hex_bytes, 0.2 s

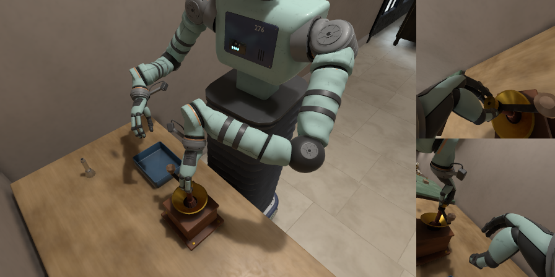R -213 592 612, 25 85 -47, -30 -39 -87, 46, tips 13 10 104, 20 69 105, 5 69 105. L -64 617 421, 0 100 1, 16 -1 99, 19, tips 14 -23 104, 21 -55 106, 4 -54 105. Base. Camera 1653, -1 72 70, 100 1 0

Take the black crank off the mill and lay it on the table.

8088008018008008006C18008008008008008008008008007FB8007DD8028057F7F25800800800800800800800800800800800800
